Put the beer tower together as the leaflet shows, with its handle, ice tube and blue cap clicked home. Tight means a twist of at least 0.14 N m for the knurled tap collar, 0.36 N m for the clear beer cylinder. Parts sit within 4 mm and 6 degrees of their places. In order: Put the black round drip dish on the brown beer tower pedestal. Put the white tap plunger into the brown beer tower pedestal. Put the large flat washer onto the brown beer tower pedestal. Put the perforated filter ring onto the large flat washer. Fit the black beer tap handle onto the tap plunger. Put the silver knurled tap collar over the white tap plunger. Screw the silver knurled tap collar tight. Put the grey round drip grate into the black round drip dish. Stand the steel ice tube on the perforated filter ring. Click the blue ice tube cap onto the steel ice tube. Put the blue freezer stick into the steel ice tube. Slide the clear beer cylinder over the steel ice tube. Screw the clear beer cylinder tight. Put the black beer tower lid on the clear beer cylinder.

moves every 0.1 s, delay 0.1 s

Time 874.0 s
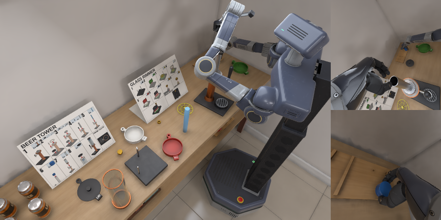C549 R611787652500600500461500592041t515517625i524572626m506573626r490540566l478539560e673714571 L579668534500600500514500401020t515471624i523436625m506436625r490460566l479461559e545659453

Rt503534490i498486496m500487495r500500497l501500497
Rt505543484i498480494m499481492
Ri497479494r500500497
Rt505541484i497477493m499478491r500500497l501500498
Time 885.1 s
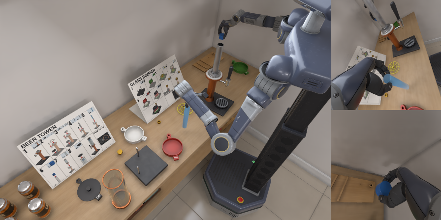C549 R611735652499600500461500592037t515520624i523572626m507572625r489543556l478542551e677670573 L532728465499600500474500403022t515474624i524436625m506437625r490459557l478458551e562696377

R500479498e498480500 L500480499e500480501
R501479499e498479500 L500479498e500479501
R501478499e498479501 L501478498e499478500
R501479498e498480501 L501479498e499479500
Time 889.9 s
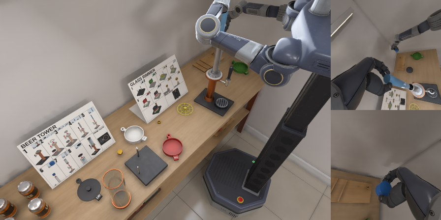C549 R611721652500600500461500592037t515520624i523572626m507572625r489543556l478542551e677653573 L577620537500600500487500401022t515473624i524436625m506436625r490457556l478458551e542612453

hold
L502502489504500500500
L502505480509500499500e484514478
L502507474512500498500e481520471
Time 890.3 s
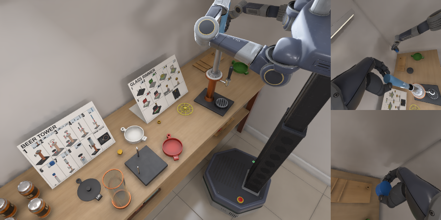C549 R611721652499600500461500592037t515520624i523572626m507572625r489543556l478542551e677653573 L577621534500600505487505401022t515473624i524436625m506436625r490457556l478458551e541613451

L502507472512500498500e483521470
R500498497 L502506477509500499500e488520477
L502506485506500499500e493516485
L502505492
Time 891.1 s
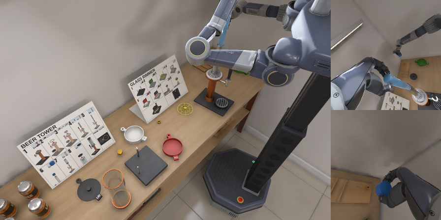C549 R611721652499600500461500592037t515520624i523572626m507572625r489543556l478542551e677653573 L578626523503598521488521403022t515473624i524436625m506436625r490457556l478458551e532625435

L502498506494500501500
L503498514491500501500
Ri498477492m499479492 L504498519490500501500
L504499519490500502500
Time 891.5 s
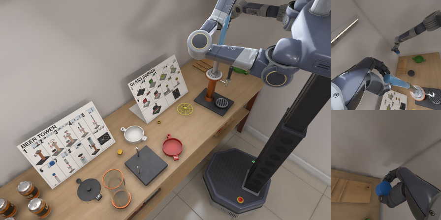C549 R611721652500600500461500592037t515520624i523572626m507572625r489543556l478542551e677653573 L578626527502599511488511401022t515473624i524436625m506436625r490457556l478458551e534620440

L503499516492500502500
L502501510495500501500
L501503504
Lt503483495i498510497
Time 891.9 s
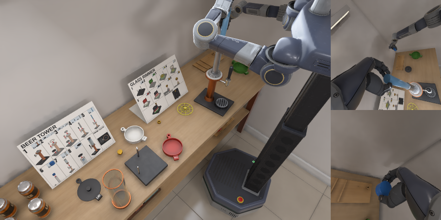C549 R611721652499600500461500592036t515520624i525571625m506572625r489543556l478542551e677653573 L579627534500600500488500401022t515473624i524436625m506436625r490457556l478458551e540615450

L500500498
hold
hold
hold
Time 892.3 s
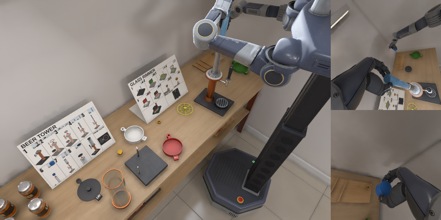C549 R611721652500600500461500592036t515520624i525571625m506572625r489543556l478542551e677653573 L579627534500600501488501401022t517473624i524436625m506437625r490457556l478458551e540616450

hold
L501508497
L501519497t500483495i498510497m500507497e496510496
L500529498e494517494
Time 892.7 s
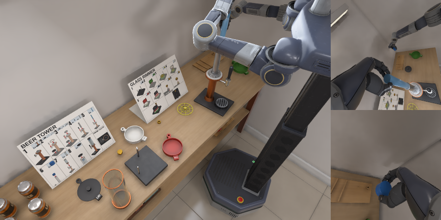C549 R611721652499600500461500592036t515520624i525571625m506572625r489543556l478542551e677653573 L579630534500600501488501401022t517473624i524436625m506437625r490457556l478458551e540617450

L500535498e494522494
L501538498e495522494
L501538498
L501537498
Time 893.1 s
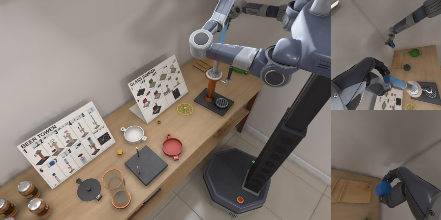C549 R611721652500600500460500592036t515520624i525571625m506572625r489543556l478542551e677653573 L579646534500600501488501401022t516473624i524436625m506436625r490457556l478458551e537625447

L501537498501500499500
L501538497
L501536497e499520493
L500529498e500514495
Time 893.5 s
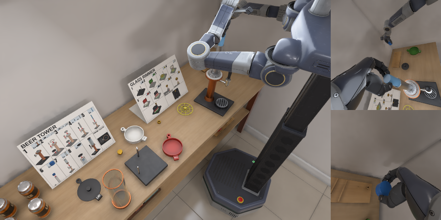C549 R611721652499600500461500592036t515520624i525571625m506572625r489543556l478542551e677653573 L579663534501600501488501401022t516473624i524436625m506436625r490457556l478458551e536636445

L500522498e501512497
Rt506541484 L501516498e501508499
L501512498
L501510498
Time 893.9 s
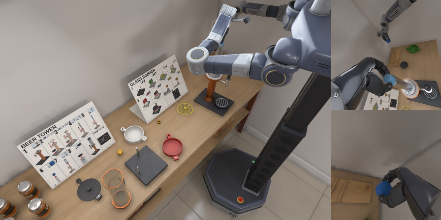C549 R611721652500600500460500592036t516520624i525571625m506571625r489543556l478542551e677653573 L579673534501600501488501401022t516473624i524436625m506436625r490457556l478458551e536641442

L501508498
L500504498
hold
hold
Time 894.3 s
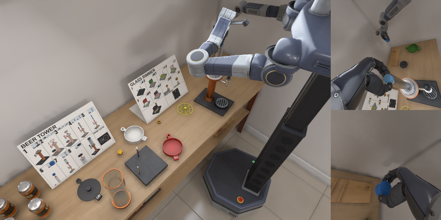C549 R611721652500600500461500592036t517520624i525571625m506571625r489543556l478542551e677653573 L579676534501600501488501401022t516473624i524436625m506436625r490457556l478458551e536643442

hold
Lt500491498i499505499m500504499
Lt500501500i500501500m500501500
Lt500502500i500498500m500498500
Lt500502500i500497500m500497500
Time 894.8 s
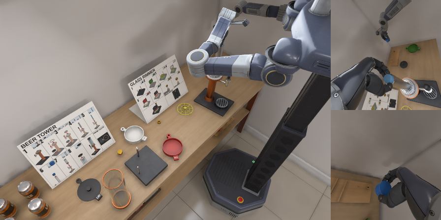C549 R611721652500600500461500592036t517520624i525571625m506571625r489543556l478542551e677653573 L579676534501600501488501401025t516475624i524435626m506436626r490457556l478458551e536643442

Lt500503500i500496500m500496500
Rt503541484i496477493 Lt500507500i500492500m500490500r500501502l500501501
Lt500507500i500491500m500489500r500503503l500501504
Lr500502506l500501503
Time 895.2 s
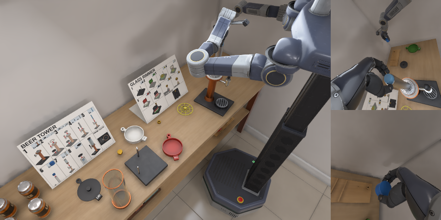C549 R611721652500600500461500592036t517520624i525571625m506571625r489543556l478542551e677653573 L579676534501600501488501401036t516480624i524429626m506429626r490458557l478459552e536643442

Li500496500r500501504l501501505
Ll500500503
Lt499501500r500500502l500500503
Lr500500502l500500502
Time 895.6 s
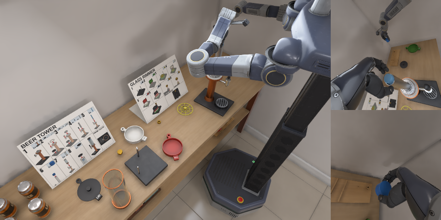C549 R611721652500600500461500592036t517520624i524572625m506571625r489543556l478542551e677653573 L579676534501600501488501401046t515483624i524423626m507422626r490459562l478460557e536643442

hold
Lr500500502
Lr500500502l501500501
Rt502541484 Lr500500502
Lr500500502l500501501
R500497495500499500500 L501495498l500501501
R498493488500495500500 L501487498
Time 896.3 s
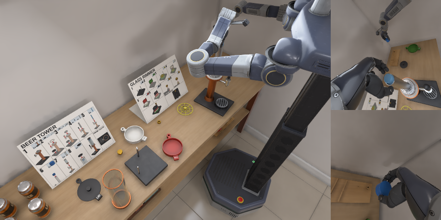C549 R611721652500600500461500592036t515520624i524571625m506571625r489543556l478542551e677653573 L579676534501600501488501401046t515484624i524423626m507422626r490460565l479460559e536643442

R496489480500491500500 L500479498
R494485472500488500500 L499474497
R492482466500485500500 L491477491500499500500
R491480464500483500500e517493495 L478486483500496500500
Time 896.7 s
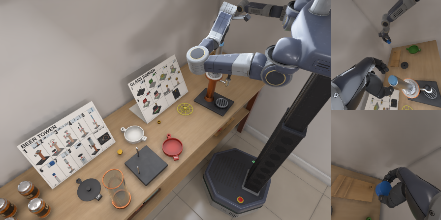C549 R609717644500600500450500586036t515520624i524571625m506571625r489543556l478542551e682653571 L579668534501600501488501401046t515484624i524423626m507422626r490460566l478461560e536640443

R490479462500482500500e515491496 L467493477500495500500e490497474
R489479461500482500500e513493496 L461494474499495500500
R490479462499482500500e511494496 L459496473499494501500
R491479463499482500500e509493497 L460498473499494501500
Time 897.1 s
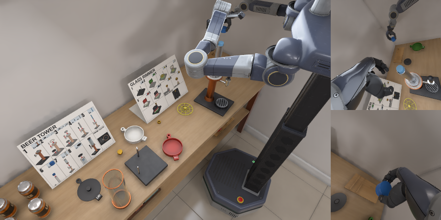C549 R605708628500600501429499570036t515520624i524571625m506571625r489543556l478542551e690649568 L566664526501600501495501400046t515484624i524423626m507422626r490460566l478461560e532638432

R491480463500482500500 L461498473500495500500
R491480464500482500500 L461497473500495500500
R491479463499483500500 L464498475499494500500
R490479463499483500500e502492501 L468499478499495500500
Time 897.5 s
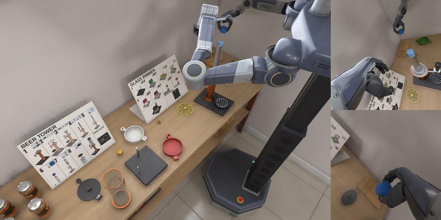C549 R601699613500600501412500548036t515520624i524571625m506571625r489543556l478542551e694647566 L548663514500600501503501400046t515484624i524423626m507422626r490460566l478461560e530641417

R490480463499482500500e501491502 L475500483500497500500
R491480464499482500500 L483500488500498501500
R491480464500482500500 L491500492
R491480463500482500500
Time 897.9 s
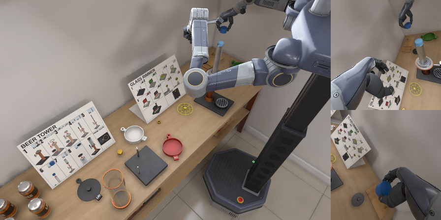C549 R596691597500600500403500523036t515520624i524571625m506571625r489543556l478542551e695644567 L536663507500600500508500400046t515484624i524423626m507422626r490460566l478461560e530642410

R491480463500482500500e493492506 L500499498
R490480464499483500500e490490508
R490480463499483500500e489492508
R491480463500482500500
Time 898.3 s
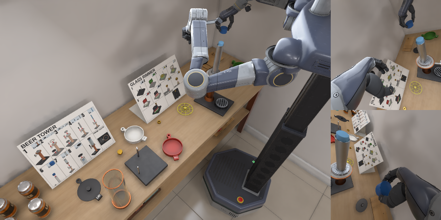C549 R592682581500600500400500496036t515520624i524571625m506571625r489543556l478542551e693641569 L535663506499600500509500400046t515484624i524423626m507422626r490460566l478461560e530642409

R491481463500482500500
R491481464500482500500
R491481464500483500500e481492510
R491482464499483500500e479491510
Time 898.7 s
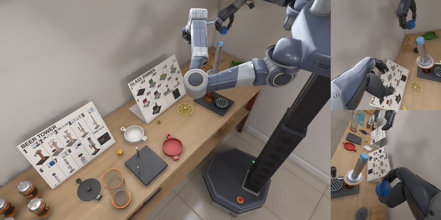C549 R588674566500600501405500469036t515520624i524571625m506571625r489543556l478542551e687638572 L535663506499600500509500400046t515484624i524423626m507422626r490460566l478461560e530642409

R491483464499482500500e477491510
R491483464500482500500
R491484465500483500500
R491487466500483500500
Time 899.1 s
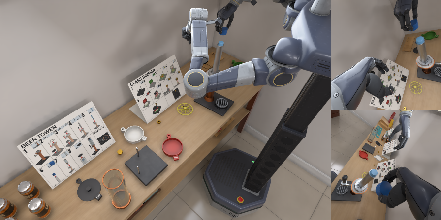C549 R583666550500600501417500444036t515520624i524571625m506571625r489543556l478542551e678634576 L535663506499600500509500400046t515484624i524423626m507422626r490460566l478461560e530642409

R493492469500483500500
R494497474499485500500e474496504
R496502481499489500500e480499502
R498505488500492500500
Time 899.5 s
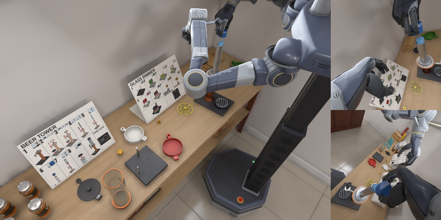C549 R580663537500600500433500425036t515520624i524571625m506571625r489543556l478542551e666633579 L535663506499600500509500400046t515484624i524423626m507422626r490460566l478461560e530642409

R500505493500495500500
hold
hold
hold
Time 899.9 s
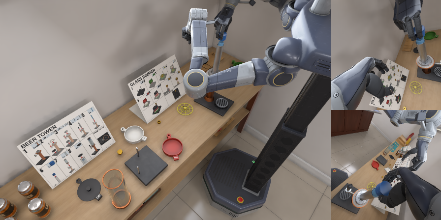C549 R579665534500600500440500420036t515520624i524571625m506571625r489543556l478542551e662634579 L535663506499600500509500400046t515484624i524423626m507422626r490460566l478461560e530642409

L501500499
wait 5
R501500499 L501499499
L501499500
hold
hold
hold
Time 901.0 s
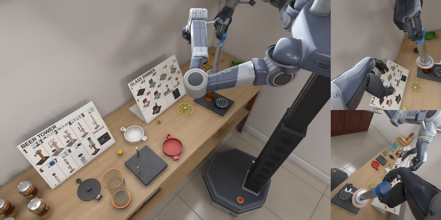C549 R579665534500600500440500420036t515520624i524571625m506571625r489543556l478542551e663634579 L535663507499600500509500400046t515484624i524423626m507422626r490460566l478461560e530642409

R503503501495500504500
R505507503490500508500
R507509505487500510500
R507509506486500511500e523537487
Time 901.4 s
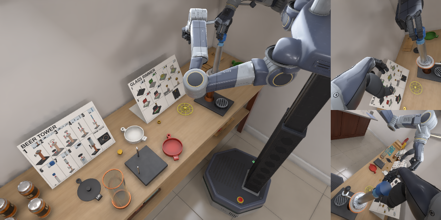C549 R580667535492599490440487421036t515520624i524571625m506571625r489543556l478542551e667641578 L535663507499600500509500400046t515484624i524423626m507422626r490460566l478461560e530642409

R506510506486500511500
R505510505487500510500
R504509502491500507500
R502508500495500503500
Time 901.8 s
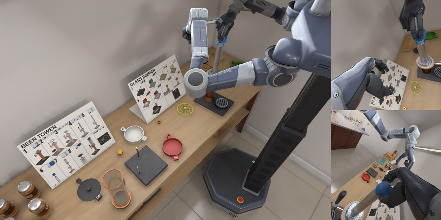C549 R581671537477593470444462426036t515520624i524571625m506571625r489543556l478542551e677658571 L535663507499600500509500400046t515484624i524423626m507422626r490460566l478461560e530642409

R500506498498500501500
R499505496501500500500
R498503495504500498500
R498501494507500495500
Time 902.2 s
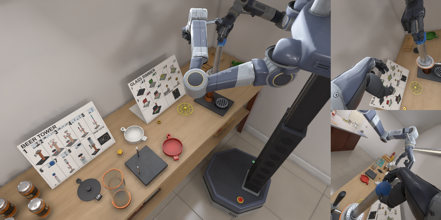C549 R581674536476592469445461427036t515520624i524571625m506571625r489543556l478542551e678662568 L535663507499600500509500400046t515484624i524423626m507422626r490460566l478461560e530642409

R497500493511500492500
R496500493513500490500e483467518
R496501493514500489500
R497501493514500490500
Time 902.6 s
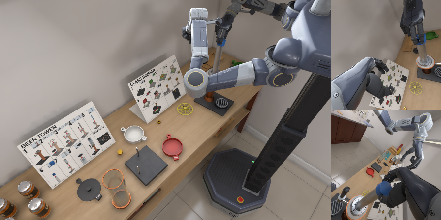C549 R580675535488598485441481422036t515520624i524571625m506571625r489543556l478542551e673653574 L535663507499600500509500400046t515484624i524423626m507422626r490460566l478461560e530642409

R498502495511500492500
R500502497508500494500
hold
R502500499
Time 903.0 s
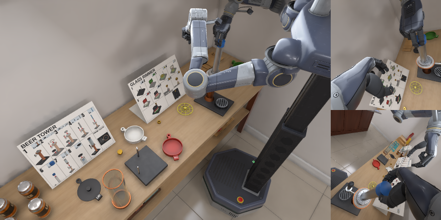C549 R579676534500600500440500420036t515520624i524571625m506571625r489543556l478542551e665642578 L535663507499600500509500400046t515484624i524423626m507422626r490460566l478461560e530642409

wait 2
Rt503532490i497482495m500484494
Rt501511498i499494499m500494499
Rt500499500i500501500m500501500
Rt500498500i500502500m500502500
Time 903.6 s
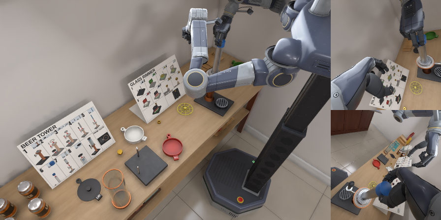C549 R579676534500600500440499420037t515519624i524572625m506572625r489543556l478542551e665642578 L535663507499600500509500400046t515484624i524423626m507422626r490460566l478461560e530642409

Rt500498500i500503500m500503500
Rt500497500i500504500m500504500
Rt501489500i500512500m500512500r500498504l501498503
Rt501492500i500509500m500510500r500499503l500499503
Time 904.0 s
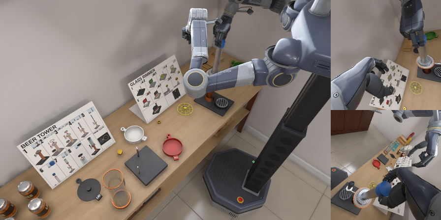C549 R579676534500600500440499420044t514516624i524575626m506575626r489543556l478542551e665642578 L535663507499600500509500400046t515484624i524423626m507422626r490460566l478461560e530642409

Rt500495500m500506500r500498507l501498505
Ri499500500r500499504l500499503
Rt500501500m500499500l500500502
Rr500500502l500500502
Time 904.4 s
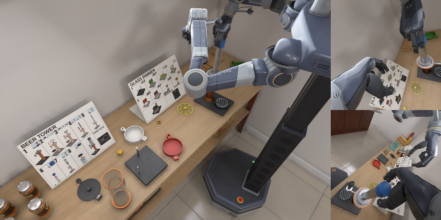C549 R579676534500600500440499420060t515509625i524584626m506584626r490541562l478540556e665642578 L535663507499600500509500400046t515484624i524423626m507422626r490460566l478461560e530642409

Rt500501500r500500502
hold
Rr500500502l501500501
R500498499501500500500l501500501
R500492499
R500486498t500504500i500496500m500495500r500499501l500499501
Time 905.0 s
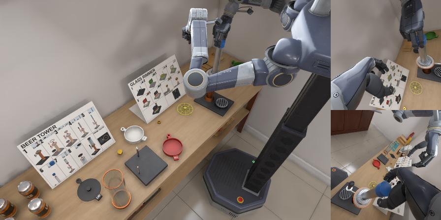C549 R579676534500600500440500420059t515510625i523583626m506584626r490541565l479540558e665641578 L535663507499600500509500400046t515484624i524423626m507422626r490460566l478461560e530642409

R500484498t500512500i500489500m500488500e495488502
R500487498i500489500m500487500
R500492499t500511500i500488500m500488500
R501497499t500508500i500494500m500494500
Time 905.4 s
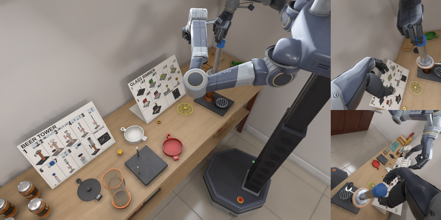C549 R579670534500600500440500420041t515519625i523574626m506574626r490540566l478539559e663637579 L535663507499600500509500400046t515484624i524423626m507422626r490460566l478461560e530642409

Rt500503500i500495500m500496500
Rt500504500i500495500m500496500
Rt500502500i500498500m500499500
Rt501509498i500495499m500495498r500500499
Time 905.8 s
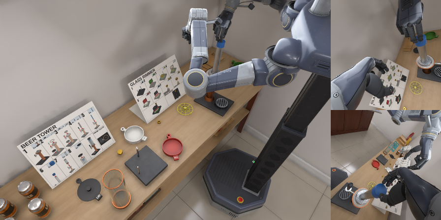C549 R579669534500600500440500420027t515525625i523567626m506566626r490540566l478539559e663637579 L535663507499600500509500400046t515484624i524423626m507422626r490460566l478461560e530642409

Rt500503500i500499500m500499500r501500500
Rt500507499i500496499m500496499r500500499
R501503499t501511497i499494498m500494498r500500497l501501498
R501506499t500499500i500501500m500501500r500500501l501500500
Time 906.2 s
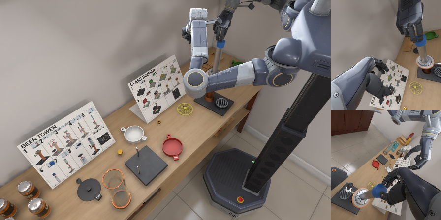C549 R579669534500600500440500420018t515531624i523563625m506563625r490540566l478539559e663637579 L535663507499600500509500400046t515484624i524423626m507422626r490460566l478461560e530642409

R501507499r500500501
R500506499t499492502
R501508499t499494502i501504501
R501510500501500499500t499493502i501505501m501502501
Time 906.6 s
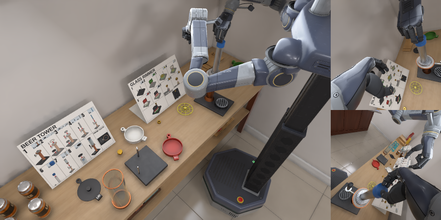C549 R579671534499600500440500420012t516535623i523561624m506563625r490540566l479539559e664639579 L535663507499600500509500400046t515484624i524423626m507422626r490460566l478461560e530642409

R501512500t499492502m501502501
R501514500500500499500t499491502i501506502
Rt498490502i501507502m500503501
R501513500t498489503m500503502
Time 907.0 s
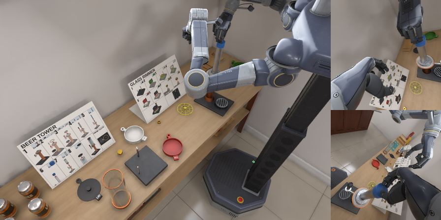C549 R579672534499600501439500421013t516534623i523561624m506563624r490540566l479539559e663639579 L536663506499600500509500400046t515484624i524423626m507422626r490460566l478461560e530642409

R501507500t498488503i501509503m500504502
R502499500i502510503
R502493500t498487503e501493501
R501489499t499493501i501507501e499492501
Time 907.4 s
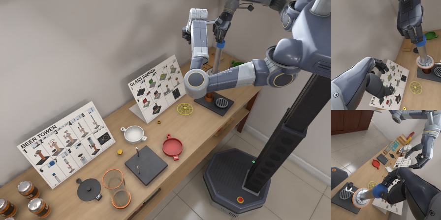C549 R579671534500600501439501420022t515528625i524564626m506565626r490540566l479539559e663638579 L535663507499600500509500400046t515484624i524423626m507422626r490460566l478461560e530642409

R502490499t501504499i499498499m500499499
Rt501507498i499495498m500498499
R502499498
Ri500497499
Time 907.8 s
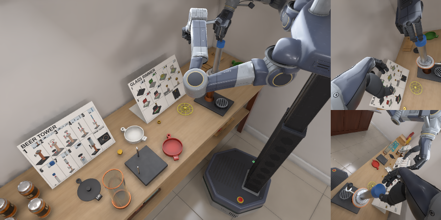C549 R579668534500600500439500420026t514526625i524568626m506565626r490540566l479539559e663636579 L535663507499600500509500400046t515484624i524423626m507422626r490460566l478461560e530642409

Rt500502500
Rt500501500
R500500499
hold
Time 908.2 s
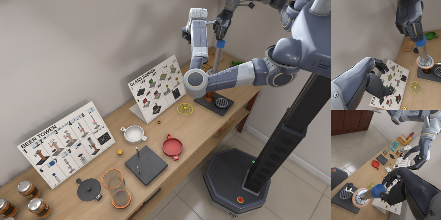C549 R579668534500600500439500420021t515529624i524565625m506565625r490540566l479539559e663636579 L535663507499600500509500400046t515484624i524423626m507422626r490460566l478461560e530642409

hold
hold
hold
hold
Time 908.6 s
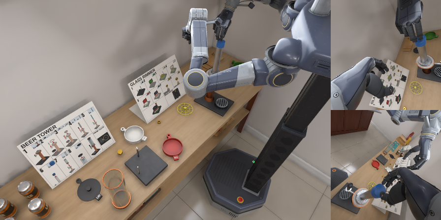C549 R579668534500600500439500420020t515529624i524565625m506565625r490540566l479539559e663636579 L535663507499600500509500400046t515484624i524423626m507422626r490460566l478461560e530642409

Lt500502501i500497500
Lt500514501i500483498m500491499r500501505l501500501
Lt500533496i499466493m499476497r498491529l501500515
Lt498542488i497457486m498458489r496457547l497480540
Lt498538482i497464483m498461486r494424538l492438539
